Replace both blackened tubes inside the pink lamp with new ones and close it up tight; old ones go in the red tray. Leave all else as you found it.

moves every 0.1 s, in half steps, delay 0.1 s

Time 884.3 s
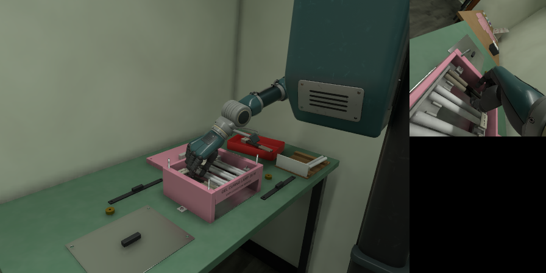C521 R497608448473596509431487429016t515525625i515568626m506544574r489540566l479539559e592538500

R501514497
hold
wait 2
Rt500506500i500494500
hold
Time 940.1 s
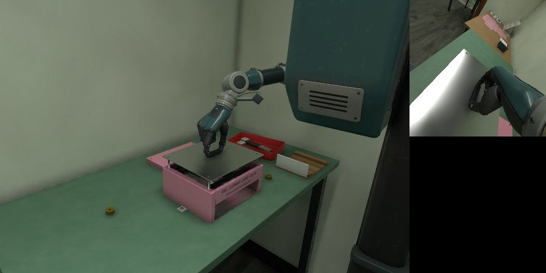C521 R510591458499600500432500427028t515516624i514575625m507543566r490540559l479538554e601530502

R501508497
R499510496
R499510496
R501510497
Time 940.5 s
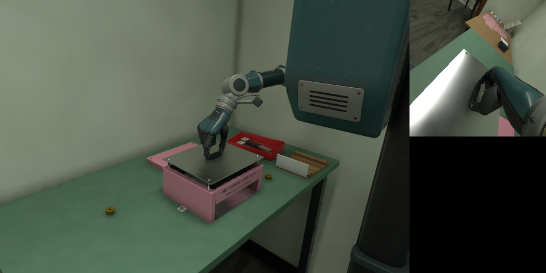C521 R510594458500600500432500427028t515516624i514575625m507543566r490540559l479538554e600531502

R501510497
R501510497
R501508497
R501508497
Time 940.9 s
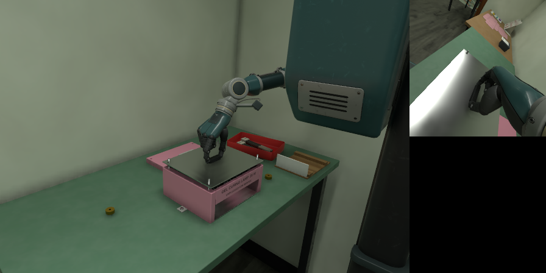C521 R510596458499600500432500427028t515516624i514575625m507543566r490540559l479538554e600532501

R501508497
R501510497
R501510497
R501508497
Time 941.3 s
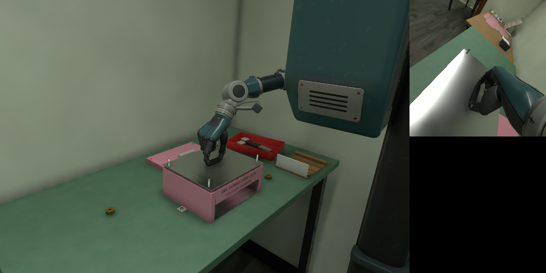C521 R510599458500600500432500427028t515516624i514575625m507543566r490540559l479538554e600533501

hold
R499500496
hold
hold
Rt501519496i503481496
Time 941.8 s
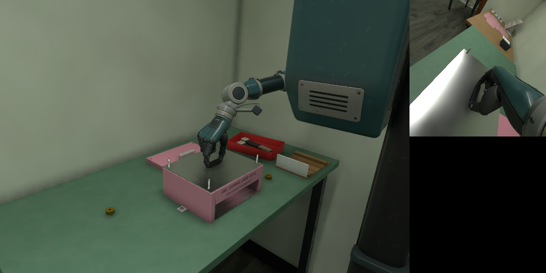C521 R510600458500600500432500427030t515515624i514576625m507543566r490540559l479538554e600533501

R501498497t500507499i501493499
Rt500499500i500501500
R501496497t500499500i500501500
Rt500499500i500502500
R499494498t500498500i500502500
R499486498t500495500i500506500m500500501r500500501l500500501
R501478497t500491500i500510500m500500505r500500503l500500502
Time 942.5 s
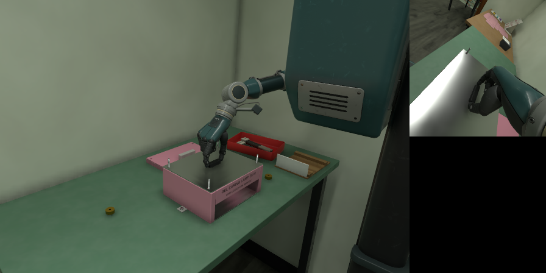C521 R510598458499600500432500427034t515512624i514579625m507543566r490540559l479538554e600533501

R501472497t500487500i501514500m500500506r500500504l500501504
R501470497t500486500i501515500m500500506r500500504
R501470497r500501503l500501503
R500472500m500501502r500500502
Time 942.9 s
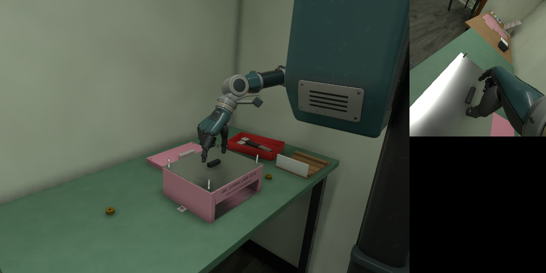C521 R510592458499600500432500427059t515496624i515597625m507543573r490541564l479539558e601531502

R492472513r500500502
R482474531
R471486561m500500501
R463500585r500500501e476492504
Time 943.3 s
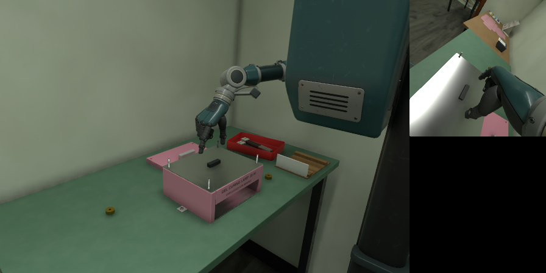C521 R506587466499600500432500427061t515495624i515598625m507544574r490541565l479539559e599529503

R460512594
R458520596502500499500
R459528593
R459530593
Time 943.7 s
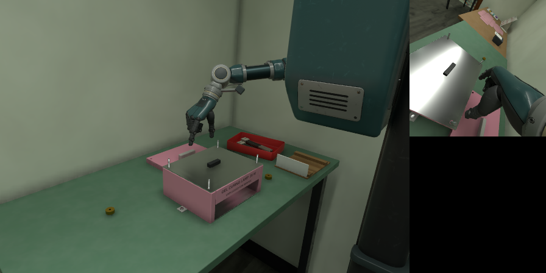C521 R497591487500600500432500427061t515495624i515598625m507544574r490540566l479539559e591530503

R459536590502502499500
R461542589
R463550585
R466556578e415518478
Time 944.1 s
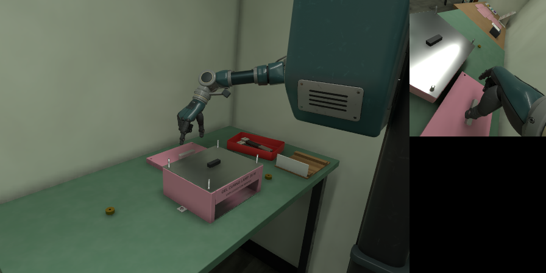C521 R489601507501600499431500427061t515495624i515598625m507544574r490540566l479539559e577535500

R476556554e426516475
R488550532e443516476
R496530512
R501510502
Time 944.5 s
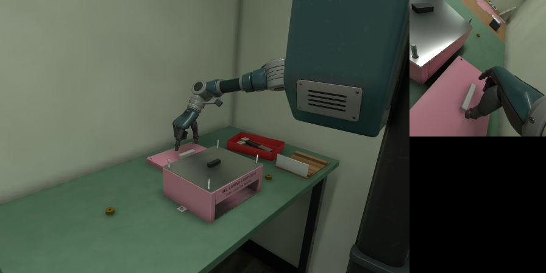C521 R485611516501600499431500427061t515495624i515598625m507544574r490540566l479539559e566537496

hold
hold
R499498496
hold
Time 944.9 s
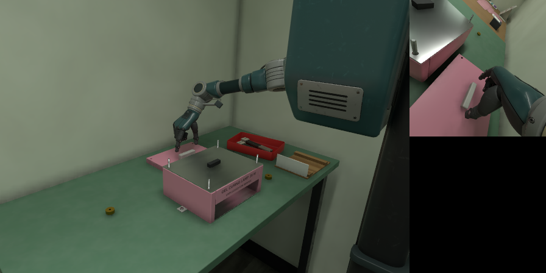C521 R486611516501600500431501428061t515495624i515598625m507544574r490540566l479539559e565538495

R499496496
R499496496
hold
R499498496
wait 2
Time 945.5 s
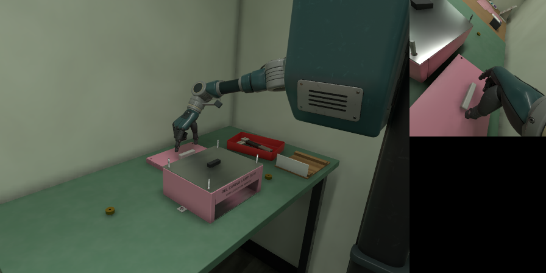C521 R485611516501600500431501428061t515495624i515598625m507544574r490540566l479539559e565538495

R503518498
R506536498499502503500
R505540497
R503530498
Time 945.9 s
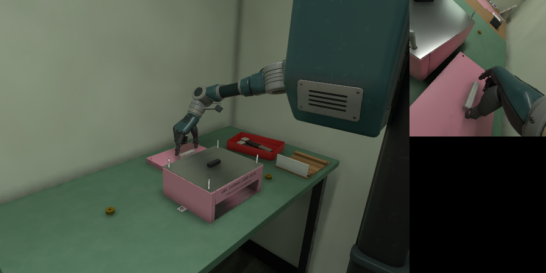C521 R486617516500600499430499428061t515495624i515598625m507544574r490540566l479539559e563541493

R501516494
hold
R501498497
hold
R501498497
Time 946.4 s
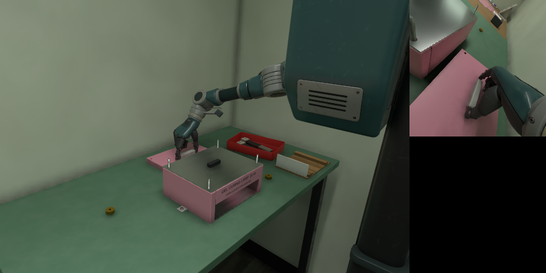C521 R486620516500600500430499428061t515495624i515598625m507544574r490540566l479539559e562542492

Rt500503500i500497500
Rt500505500i500495500
Rt500505500i500495500
Rt500505500i500495500
Rt500505500i500495500
Rt500508501i500492501m500500499
Rt501525500i502475500m500500497r500500497l500500498
Rt502541495i503460495
Rt503546493i504456492m500500497r500500497l501500497
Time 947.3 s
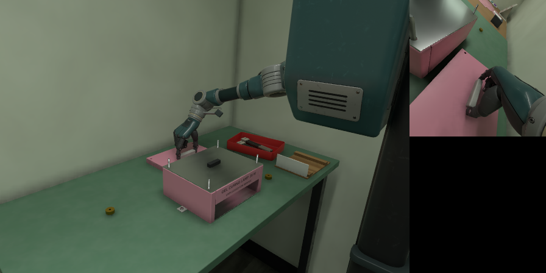C521 R486620516500600500430499428051t515501625i515591626m507544573r490540565l479539559e562542492

Rt503546492i504456491m500500497r500500497
Rm500500497l501501498
Rm500500497r500500497l500501498
Rm500500497r500500497l500500498
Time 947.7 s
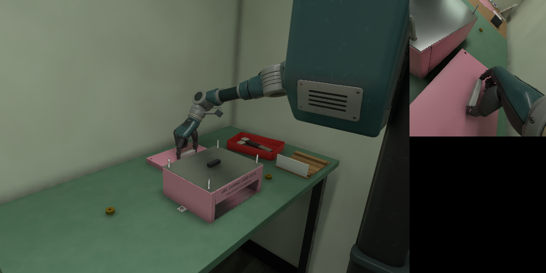C521 R486620516500600500430500428049t515503625i514591625m507544569r490540561l479540555e562542492

Rm500500497l500500498
Rm500500497r500501497l500501498
R502498496
Rt502545492m500501498l500501498
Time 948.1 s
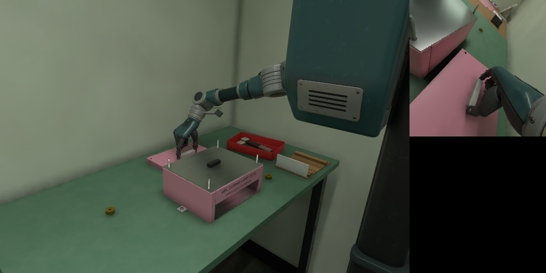C521 R486620516500600500431500428049t515503625i514591625m507544566r491541558l479540553e562542492

Rm500501498r499501499
hold
R502498496
Rr500501499l500501500
Rl502497503
Rr500501499l502497503
hold
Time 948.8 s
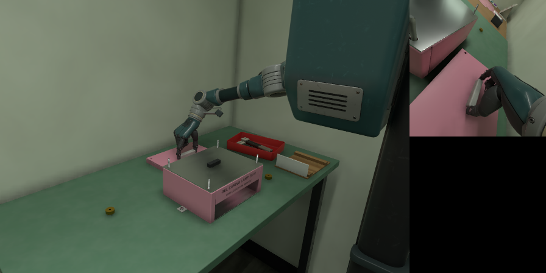C521 R486620516500600500430500428050t515503625i514591625m507545563r490543556l479540552e562542492

hold
hold
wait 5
R502488496
R502476496
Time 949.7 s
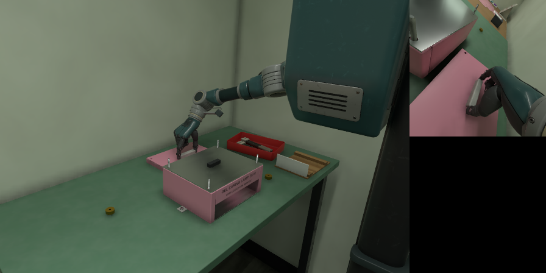C521 R486619516500600500431500428050t515503625i514591625m507545563r490543556l480538554e563542493

R501450497
R499428496
R501406494e530458530
R505394489e533452531
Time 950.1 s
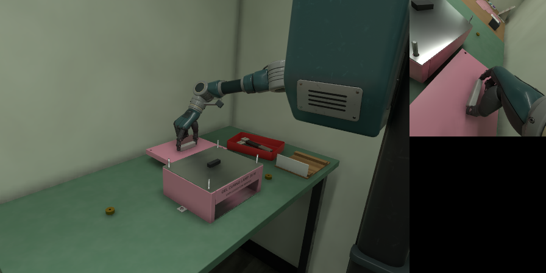C521 R486608516499600500430500428050t515503625i514591625m507545563r490543556l480538554e567538496

R508388483e535454527
R510392472e536460521
R515396461e539460519
R520402451e538462518
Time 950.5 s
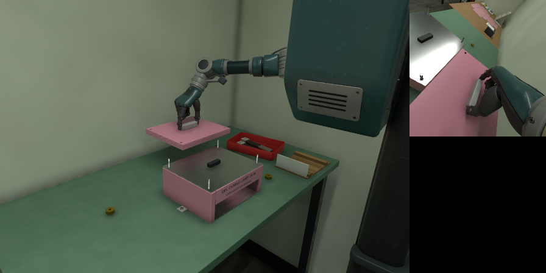C521 R488582511499600500430500428050t515503625i514591625m507545563r490543556l480538554e579526503

R526416434e545470513
R531432421e547476509
R538452409e549484505
R539472401e547490502
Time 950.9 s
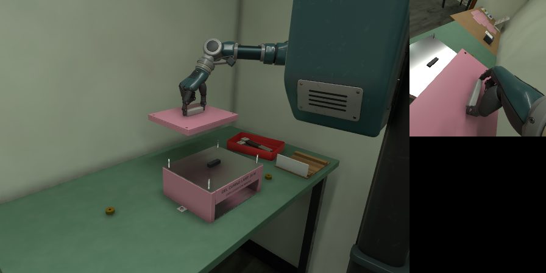C521 R494568498499600501430500428050t515503625i514591625m507545563r490543556l480538554e587521505

R542494397e543496500
R542508397
R541524400
R539534404
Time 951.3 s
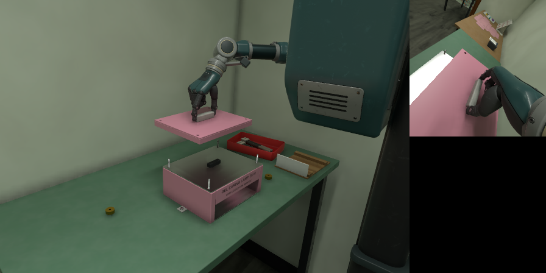C521 R504569473499600501430500428050t515503625i514591625m507545563r490543556l480538554e599521505

R534548414
R530554429
R519552456
R508544480
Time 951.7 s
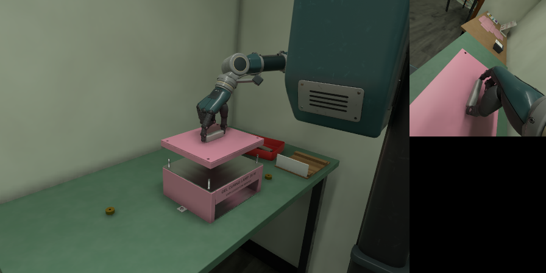C521 R510580459499600500430500428050t515503625i514591625m507545563r490543556l480538554e601525503

R501524494
R501506497
hold
hold
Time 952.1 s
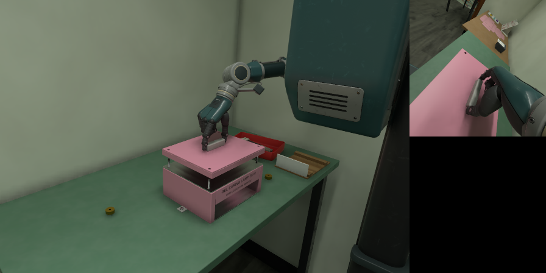C521 R510584459499600500430500428050t515503625i514591625m507545563r490543556l480538554e601527503

R501500497
R501504497
R499508498502502499500
R499508498
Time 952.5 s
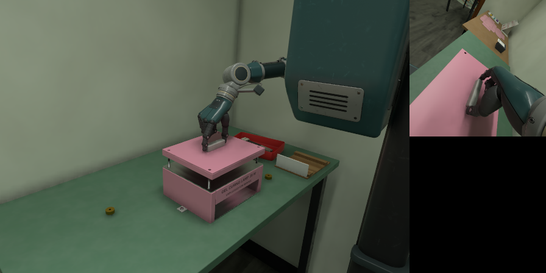C521 R510585459500600501430500429050t515503625i514591625m507545563r490543556l480538554e601527503

R501508497
R502508496
R501508494
R499508496
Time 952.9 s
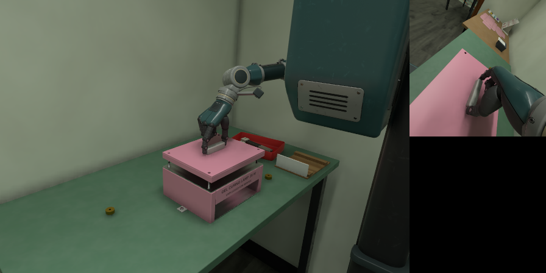C521 R510587459500600501430501429050t515503625i514591625m507545563r490543556l480538554e601528503

R499508498
R501508497
R501508497
R501508497e500498500
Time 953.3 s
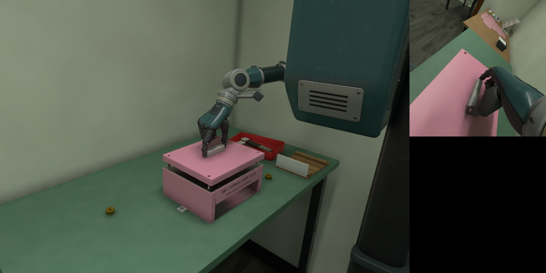C521 R510590459500600501430501429050t515503625i514591625m507545563r490543556l480538554e601529502

R501508497e498496501
R501508497
R501508497
R499508496
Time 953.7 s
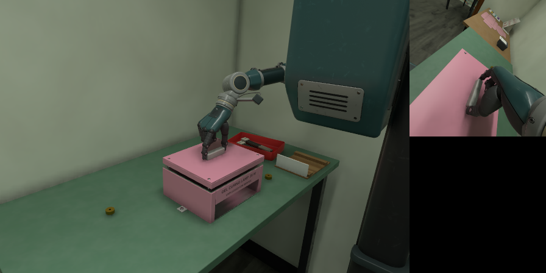C521 R510592459500600501430501429050t515503625i514591625m507545563r490543556l480538554e601529502

R499508496
R501508497
R501506497
hold
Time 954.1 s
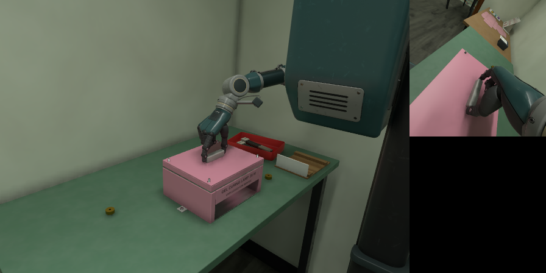C521 R510594459500600501430500429050t515503625i514590625m507545563r490543556l480538554e601530502

hold
Rt502535496i503466496l500500501
Rt500512500i500488500l500500501
R501498497t500499500i500501500l501500500
Rt500499500i500501500l501500500
R501496497t500498500i500501500
R501494497t500499500i500502500
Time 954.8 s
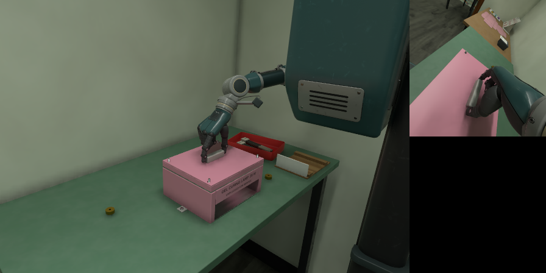C521 R510594459500600501430500429054t515500624i514593625m507545563r490543556l479538554e601530502

R501486497t500496500i500505500m500500502r500499502l500500501
R501478497i501505500m500499506l500500503
R501472497i501503500r500498506
R499468496m500500506r500499504
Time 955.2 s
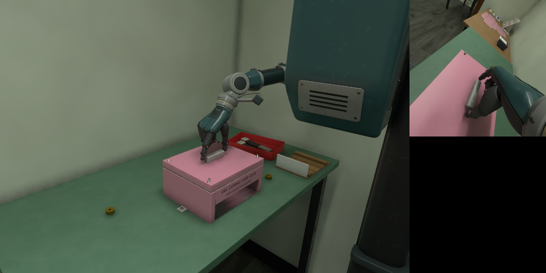C521 R510591459500600501430501429060t515497624i514598625m507544565r490542557l479538555e601529502

R501470497m500500506l500500502
R501474497r500500502
R501484497
Rr500500502l500501501
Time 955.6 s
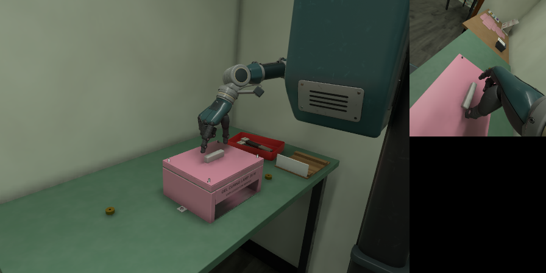C521 R510584459500600501430500429060t515496624i515599625m507544573r490541562l479538558e601526503

R501498497r500500502
Rr500500502l500501501
hold
Rt500499500i501501500m499500505r500500502
Rt500496500i503503500m499502521r500497512l501498506
Rt500494499i505506499m498522542r498511541l501500525
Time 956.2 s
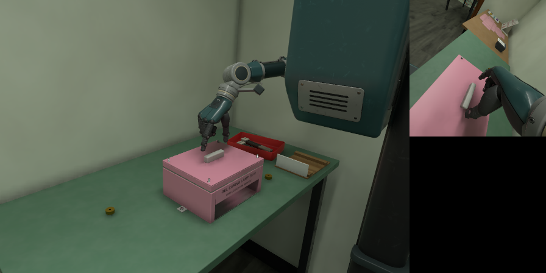C521 R510584459500600501430500429061t515495624i515599625m506544575r490541565l478539559e601526503

Rt501494499i505506499m498555544r496544554l497524545
Rm499553528r497566541l492559538
Rm500536509r499549516l492562516
Rt500499500m500517500r501527500l496538498
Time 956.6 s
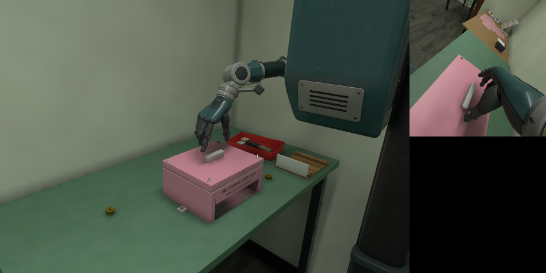C521 R510584459500600501430501429096t515489623i521606624m504595626r487590624l473577609e601526503

Rr501510498l500513495
Rl501504498
R502498499501498502500t500507501i500497501m500498500r500499499l501496502
R512488507501496502500t500513501i500492501m500491500r500492500
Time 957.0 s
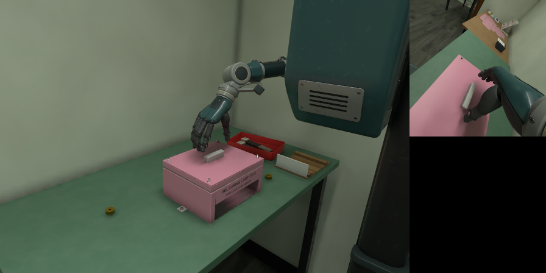C521 R510584459500600501430500429096t515488623i521606624m504606625r488606622l472602603e602526503

R526480521500492500500t500515501i500489501m500488500r500488500
R548482540500490500500t500513500i500487500m500489500r500488500l500495503
R566492555500488500500t500513500i500488500m500488500r500489500l500491503
R573502562500488500500t500514500i500488500m500488500r500488500
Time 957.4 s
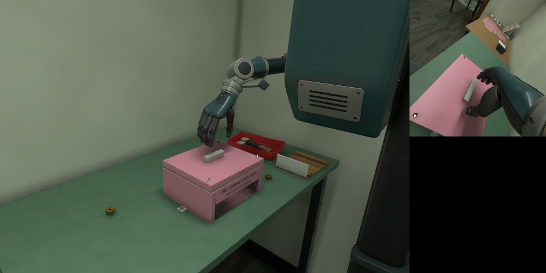C521 R518581466499600501435500424072t515505624i521592625m504593625r488592622l472595607e612522502

R572512565499488498500t500508500i500488500m500488500r500488500l500491501
R571522563499488498500t500505500i500488500m500488500r500488500l499492499
R569532562502490499500t500503500i500495500m500495500r500495500
R568542558502490499500i500496500m500495500r500496500l500499499
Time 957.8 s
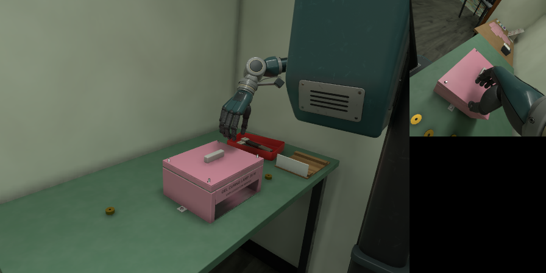C521 R532583478499600500441500419048t515516624i521578625m504579626r488579622l473581610e623518499

R564550556500490500500t500503500m500498500l500498500
R558560550500490500500t500507499i500494499m500496499e513496494
R551572543502490499500t500501500i500499500m500499500
R537582533502492499500
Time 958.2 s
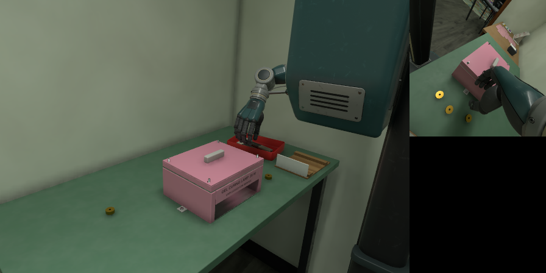C521 R547596492499600500448500415036t515521624i521572625m504573625r488576622l472577609e629517497

R527586523502492499500m500501500
R518574512
R508556502500496500500
R503530498
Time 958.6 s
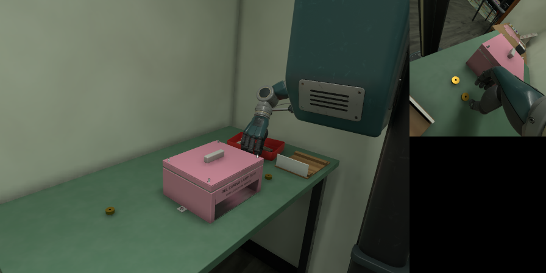C521 R553614497500600500452500412040t515519624i521574625m504574625r488576622l472577609e625523497

hold
hold
hold
hold
hold
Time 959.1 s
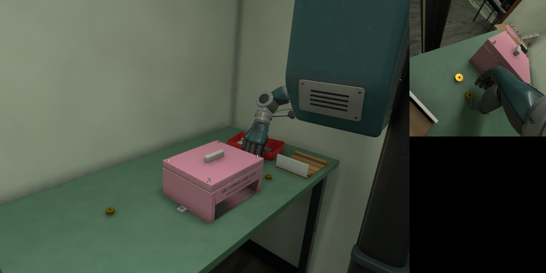C521 R553616497500600500452500412040t515519624i521574625m504574625r488576622l472577609e625524497

R497500499
hold
hold
hold
R505518497
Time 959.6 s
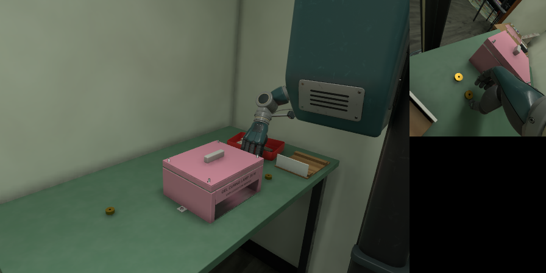C521 R552616497500600500452500412040t515519624i521574625m504574625r488576622l472577609e624524497

R508536497502502499500
R505540497
R502530496
R501518497
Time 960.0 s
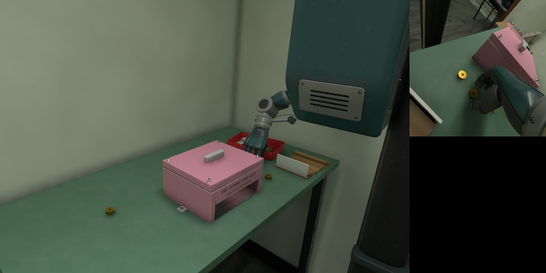C521 R553623497500600500452500412040t515519624i521574625m504574625r488576622l472577609e623528497

hold
hold
hold
Rt500505500i500495500m500495500r500495500l500495500
hold
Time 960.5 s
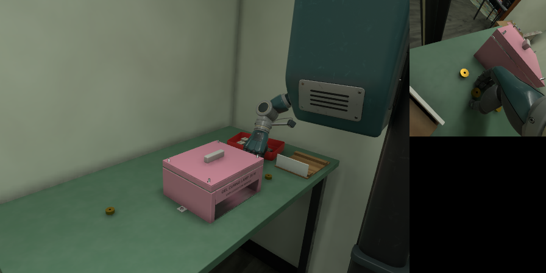C521 R553625497500600501452501413038t515520624i521573625m504573625r488574622l472576609e622528497

Rt500505500i500495500r500495500l500495500
Rt500504500i500495500m500495500r500495500l500495500
Rt500504500i500495500r500495500l500495500
Rt500504500i500495500m500495500r500495500l500495500
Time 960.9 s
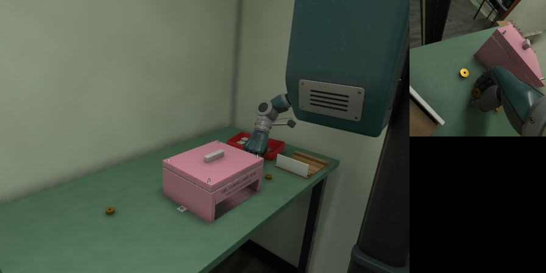C521 R553625497500600501452501413027t515525624i521567625m504567625r488568622l472570609e622528497

Rt500504500i500495500m500495500r500495500l500495500
Rt499504500i500495500m500495500r500495500l500494500
Rt499500500i500499500m500495500r500495500l500494500
Rt500504499i500498499m500500499r500494500
